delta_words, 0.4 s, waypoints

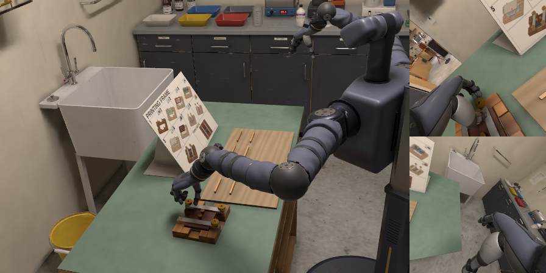R 365 673 1831, 0 100 0, -66 0 76, 96, tips 15 -12 123, 21 106 124, 4 106 125, -13 107 122, -28 104 102. L -130 907 1169, 0 100 0, 93 0 -37, 33, tips 15 -23 124, 23 -70 125, 6 -71 125, -10 -40 66, -21 -39 60. Base. Camera 966, -4 50 87, 100 8 0

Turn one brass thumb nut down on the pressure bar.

R right 0 L left 2 away 1 ccw 45 open 1t500500500i500500500m500500500r500500500l500500500
